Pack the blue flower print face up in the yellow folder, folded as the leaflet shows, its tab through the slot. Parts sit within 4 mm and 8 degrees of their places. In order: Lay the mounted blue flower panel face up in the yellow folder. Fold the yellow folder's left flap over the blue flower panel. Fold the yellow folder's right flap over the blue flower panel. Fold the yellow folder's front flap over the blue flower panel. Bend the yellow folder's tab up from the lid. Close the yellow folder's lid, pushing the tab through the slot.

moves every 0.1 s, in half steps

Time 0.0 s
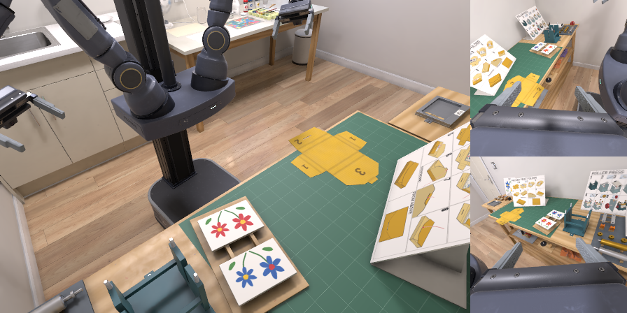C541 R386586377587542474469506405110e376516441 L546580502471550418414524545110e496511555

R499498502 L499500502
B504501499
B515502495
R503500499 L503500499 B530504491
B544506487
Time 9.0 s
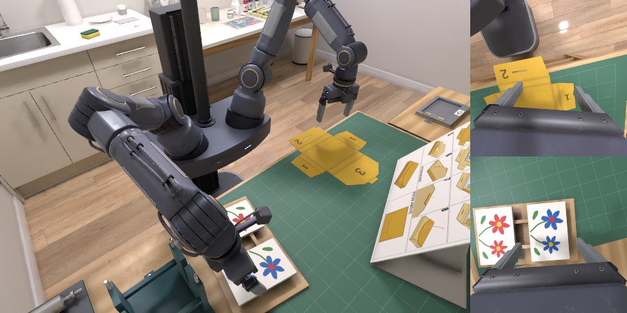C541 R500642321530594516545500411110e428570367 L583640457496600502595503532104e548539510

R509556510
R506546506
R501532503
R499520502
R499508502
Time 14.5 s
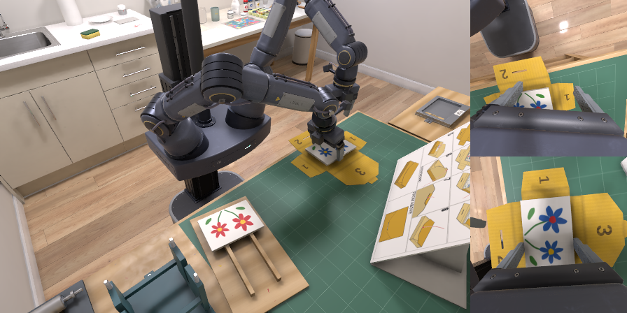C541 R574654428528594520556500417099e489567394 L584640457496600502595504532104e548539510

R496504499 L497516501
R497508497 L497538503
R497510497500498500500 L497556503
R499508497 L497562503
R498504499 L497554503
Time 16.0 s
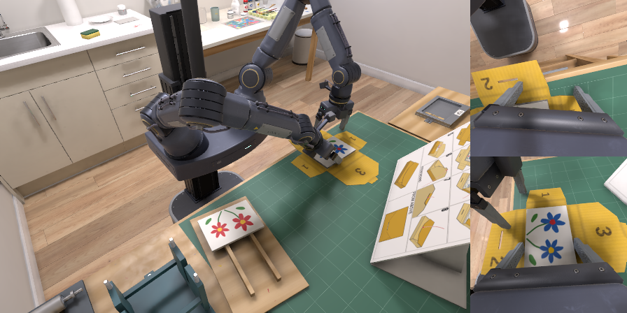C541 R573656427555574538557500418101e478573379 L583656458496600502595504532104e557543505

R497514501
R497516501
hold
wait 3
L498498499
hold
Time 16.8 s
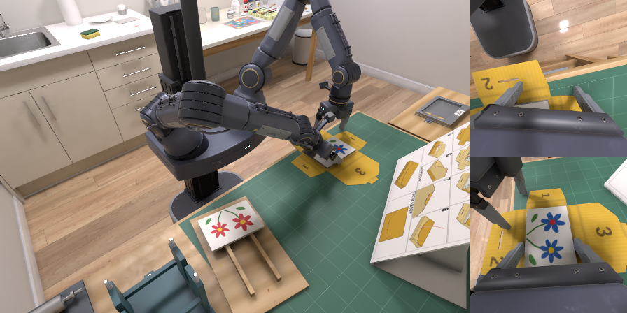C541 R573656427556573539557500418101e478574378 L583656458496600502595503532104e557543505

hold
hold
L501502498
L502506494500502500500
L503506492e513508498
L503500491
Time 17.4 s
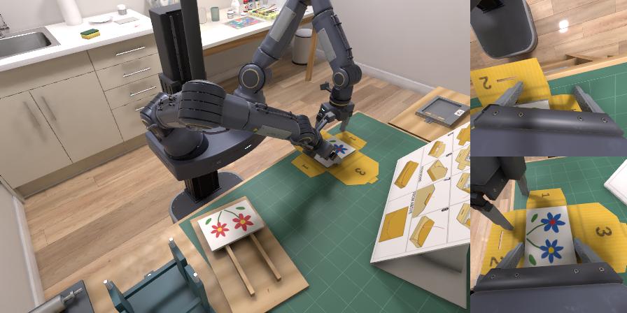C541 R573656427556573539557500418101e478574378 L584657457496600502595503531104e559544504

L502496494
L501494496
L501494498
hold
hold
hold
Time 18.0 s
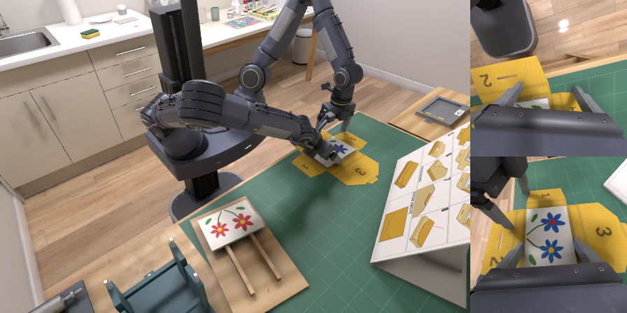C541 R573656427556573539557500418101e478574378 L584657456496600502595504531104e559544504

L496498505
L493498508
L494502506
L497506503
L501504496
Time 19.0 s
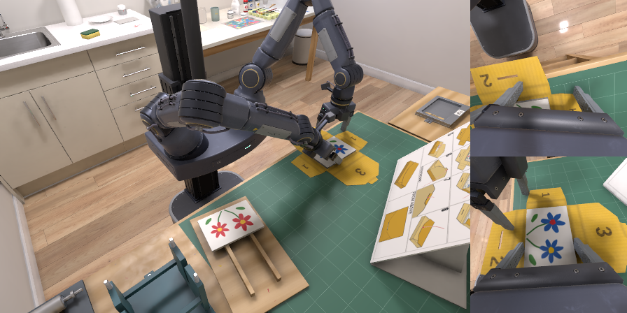C541 R574656427556573538556500417101e478574378 L584657456495600503595504531104e559544504

hold
hold
L499490496
L498482495
L496476494
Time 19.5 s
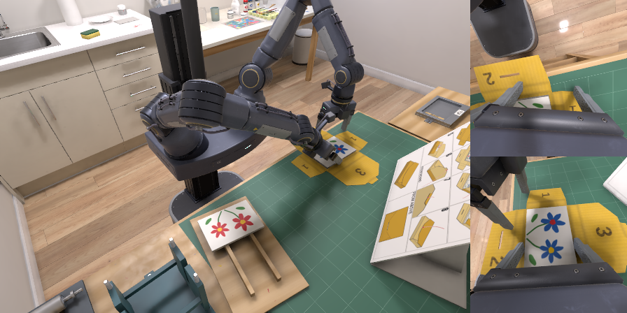C541 R574656427556573538556500417101e478573378 L584655455495600502595504531104e558544504

L493472495
L489470496
L486472493
L481474489
L479474486
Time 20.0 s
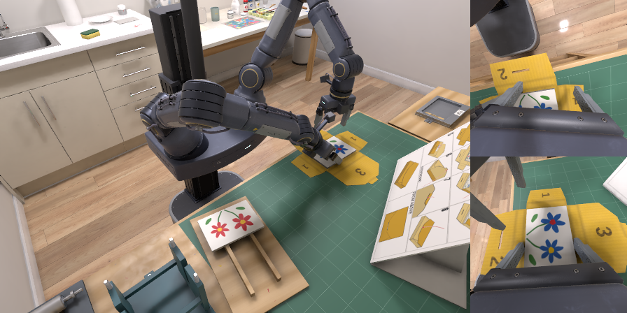C541 R574656427556573538556500417101e478573378 L581648453496600502595503531104e554541506

L477478487
L479484488
L497500508501494498500
L521516529501488496500
L542532532501480498500
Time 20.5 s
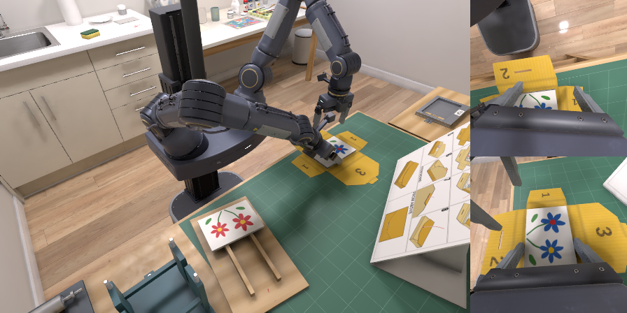C541 R574656427556573538556500417101e478573378 L581648455497600503593502536104e552541507

L549540522500476500500
L544536503500478500500
L531524486500484500500
L523512472501490498500
L518504468501494498500
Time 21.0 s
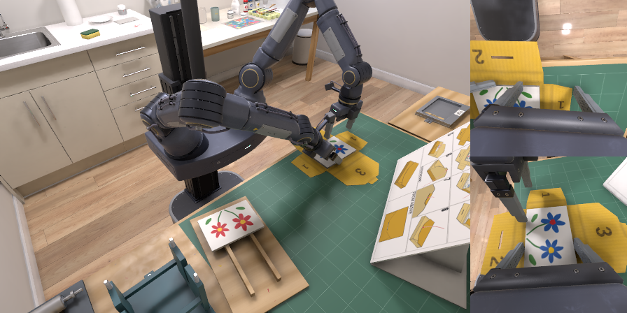C541 R574656427556573538556500417101e478573378 L591655453497600502586502550104e560545502

L504498476
L491492484
L486478484494500504500
L488466474490500509500
L491462461488502517500
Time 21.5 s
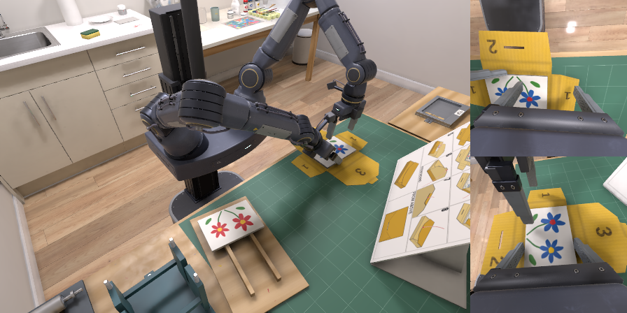C541 R574656427556573538556500417101e478573378 L589650447492600498586508551104e561545501

L489462449484504520486
L494468440480504525500
L497474439480502527466
L500486441480502525500
L501494445481502523500
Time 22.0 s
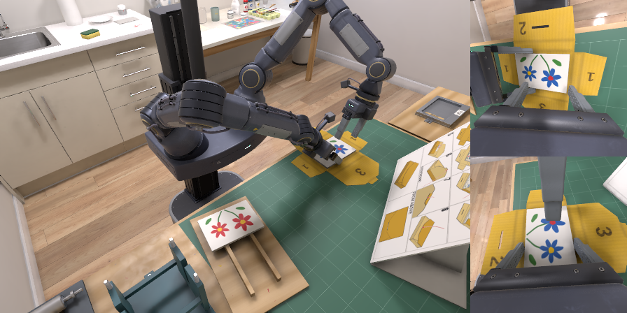C541 R574656427556573538556500417101e478573378 L589643431471594482583534545074e567549499

L491500454484502522500
L481504463486500521500
L472508471487500519500
L470514478490500516500
L477518487494500511500
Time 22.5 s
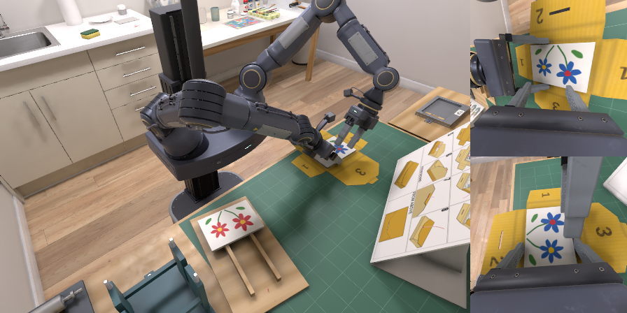C541 R574656427556573538556500417101e478573378 L583646423455585473576552540070e574555496

L487520495
L496516499
L497510501
L499504502
hold
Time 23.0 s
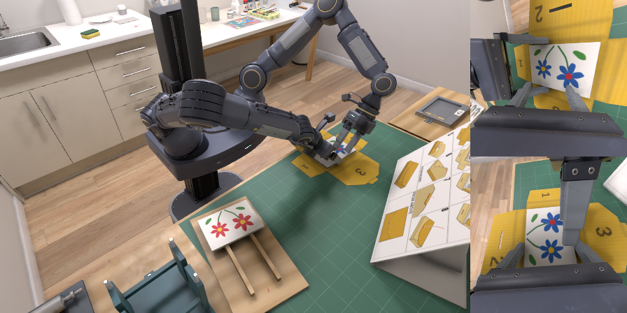C541 R574656427556573538556500417101e478573378 L583649422454585472575553539070e576557495

L500500500
hold
L499496502501500498534
L498482510501502496500
L499472521505504493500
L498478546511508483500
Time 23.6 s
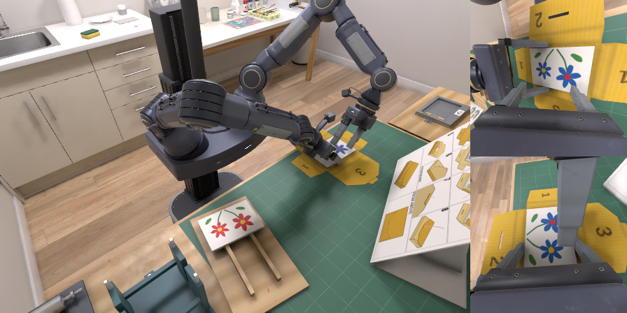C541 R574656427556573538556500417101e478573378 L583646425457587475578549539097e573555497

L500494570514510473500
R497518501 L500504583517512470500
R497520501 L501510585518514468500
L503512586520514469500
R497522501 L502514582518514468500
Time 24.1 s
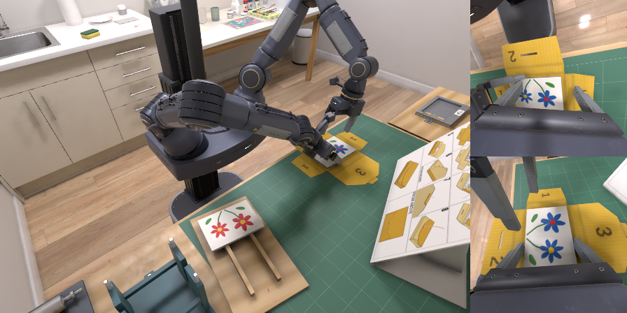C541 R574656427557573539556500417101e478574378 L583648447482598493592519535104e561545504

L502522571517512472500
L501530562515510478500
R497524501 L502534537509506488500
L501536515504502495500
L501528504
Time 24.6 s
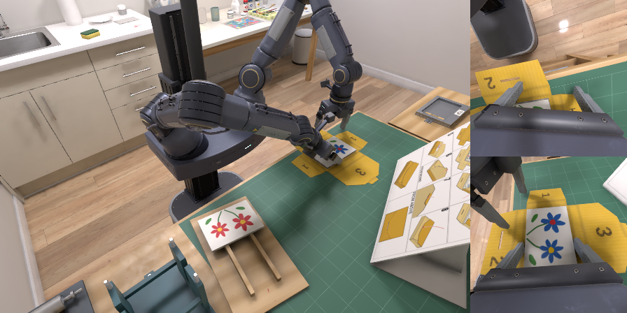C541 R574656427557573539556500417101e478574378 L584656458495600502595504530104e557543505

L500516500
L500508500
L500504500
hold
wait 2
L503500497
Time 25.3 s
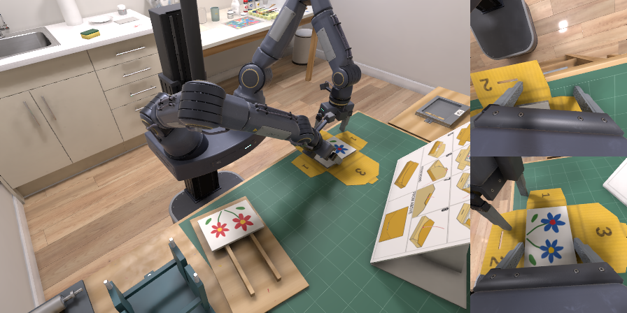C541 R574656427557573539556500417101e478574378 L584657458496600503595503530104e559544504

L506498494
L508498490
L503498492
L502500494
L502498494
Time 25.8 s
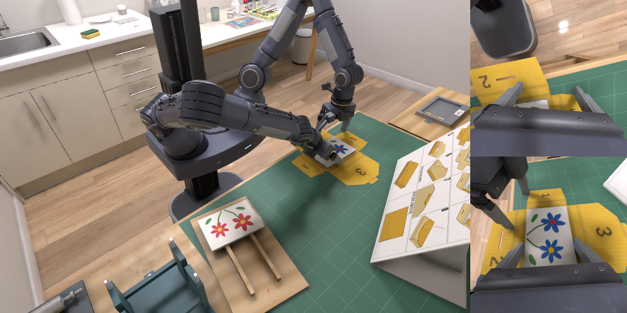C541 R574656427557573539556500417101e478574378 L585657456495600503595504531104e560544503

L501496496498502499500
L501494496
hold
hold
hold
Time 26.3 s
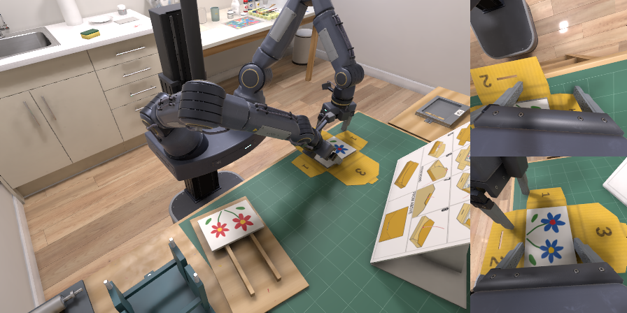C541 R574656427557573539556500417101e478574378 L585657456495600503595504531104e559544503

L501496496494502498500
L501494496491502497500
L501490496489502496500
L499488496487502495500
L499488496487502495500
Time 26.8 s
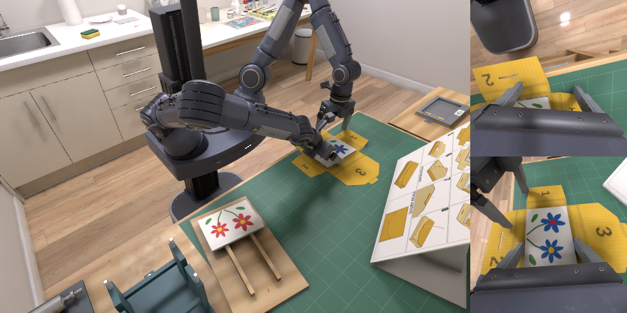C541 R574656427557573539556500417101e478574378 L585655456497600495595504530104e556543506

L498486493487500495500
L496482492489500496500
L495478492489502496500
L491476490491502497500
L489476490
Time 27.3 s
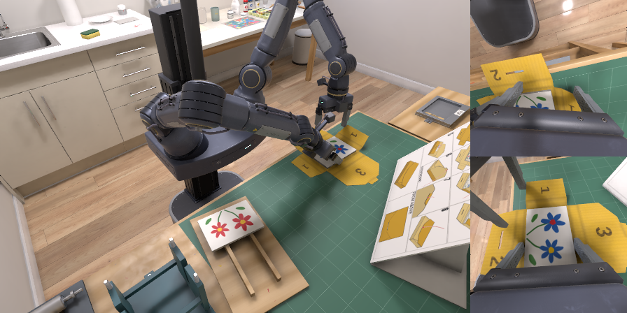C541 R574656427557573539556500417101e478574378 L583650455500599487595504531104e551540510

L484474486496502499500
L480474484
L477476481
L480482484
L501498504504496499500
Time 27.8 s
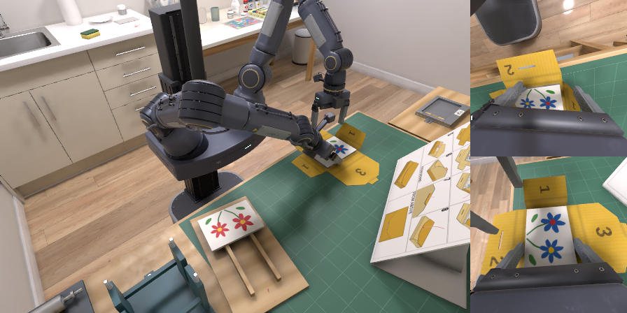C541 R574656427557573539556500417101e478574378 L578645452500599487595504531104e546539512

L522514527511490500500
L542532532516482502500
L549542522517476506500
L544536501514478507500e565528468
L529522485511484504500
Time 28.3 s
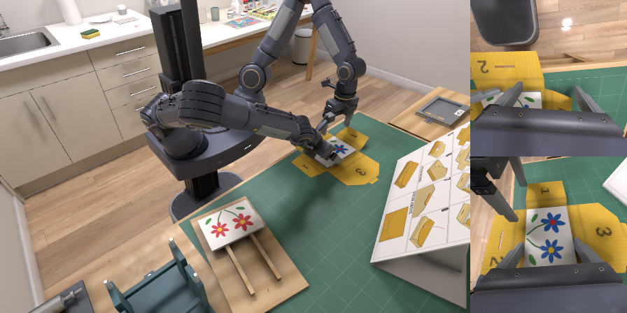C541 R574656427557573539556500417101e478574378 L589653456497600500588502547104e557543506

L514510486508492503500
hold
hold
hold
L509500486500498500500
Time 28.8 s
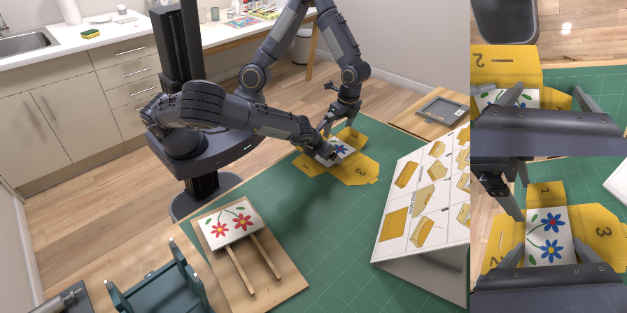C541 R574656427557573539556500417101e478574378 L590654455497600502587502549104e561545504

L516502474500496500500
L506500477
L493492485
L487478483497500503500
L488468474492502510500
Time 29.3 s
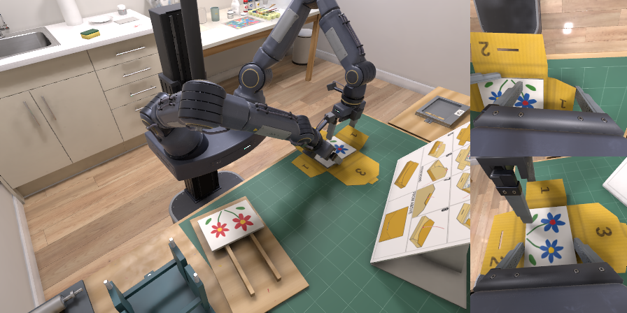C541 R574656427557573539556500417101e478574378 L590652449495600501586504551105e562546502

L489462460486502516500
L491462448482502521486
L494468440480504525500
L497476437480504527466
L500486441480504525500
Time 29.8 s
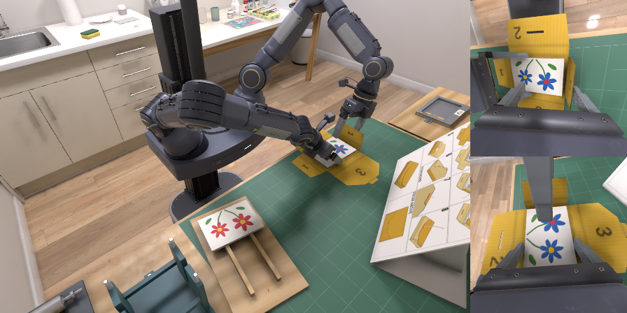C541 R574656427557573539556500417101e478574378 L589644434474596485584530545087e566549501

L500494447481502523500
L491500454484500522500
L480504461486500521500
L472510471489500519500
L471514479490500516500
